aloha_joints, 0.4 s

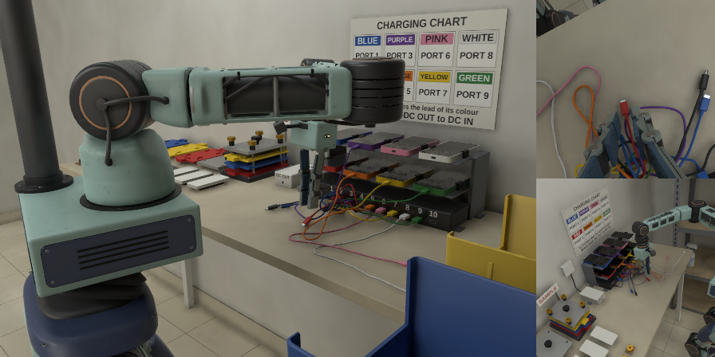R joints 34 90 90 107 -85 92 -111, 459 149 66, -9 0 -100, -6 100 0, 18. Torso joints 390. Base. Camera -117 -689 417, 47 84 -28, 87 -50 -3
[0.600, 1.569, 1.571, 1.867, -1.487, 1.598, -1.931, 0.13, 0.390, 0.000, 0.000, 0.000]

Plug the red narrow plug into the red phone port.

[0.602, 1.568, 1.566, 1.881, -1.500, 1.590, -1.917, 0.13, 0.390, 0.000, 0.000, 0.000]
